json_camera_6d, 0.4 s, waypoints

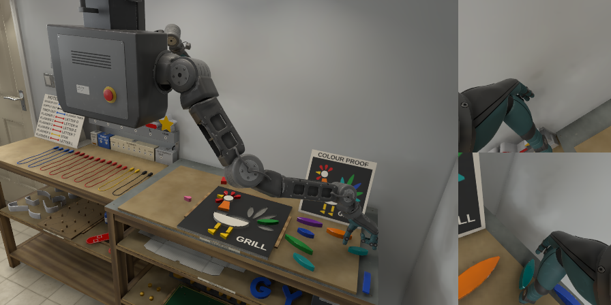R 464 325 1089, -7 92 38, 98 13 -16, 59, tips 15 -3 124, 15 97 126, 6 44 74, -10 40 66. L -203 -357 1484, -7 92 38, -41 33 -85, 96, tips 15 12 123, 21 -106 124, 4 -106 125, -13 -107 122. Base. Camera 737, 7 -92 -38
{"right": {"position": [0.464, 0.325, 1.089], "rotation": [0.194, -0.360, 0.913, 0.979, 0.134, -0.155], "gripper": 0.059, "thumb": [0.015, -0.003, 0.124], "index": [0.015, 0.097, 0.126], "middle": [0.006, 0.044, 0.074], "ring": [-0.010, 0.040, 0.066]}, "left": {"position": [-0.203, -0.357, 1.484], "rotation": [0.911, 0.215, -0.350, -0.405, 0.326, -0.854], "gripper": 0.096, "thumb": [0.015, 0.012, 0.123], "index": [0.021, -0.106, 0.124], "middle": [0.004, -0.106, 0.125], "ring": [-0.013, -0.107, 0.122]}, "base": [0.000, 0.000, 0.000]}

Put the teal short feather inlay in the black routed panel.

{"right": {"position": [0.462, 0.340, 1.095], "rotation": [0.190, -0.359, 0.914, 0.979, 0.135, -0.150], "gripper": 0.047, "thumb": [0.015, 0.006, 0.124], "index": [0.015, 0.090, 0.126], "middle": [0.006, 0.044, 0.074], "ring": [-0.010, 0.040, 0.065]}, "left": {"position": [-0.203, -0.357, 1.484], "rotation": [0.912, 0.215, -0.350, -0.405, 0.326, -0.854], "gripper": 0.096, "thumb": [0.015, 0.012, 0.123], "index": [0.021, -0.106, 0.124], "middle": [0.004, -0.106, 0.125], "ring": [-0.013, -0.107, 0.122]}, "base": [0.000, 0.001, 0.000]}
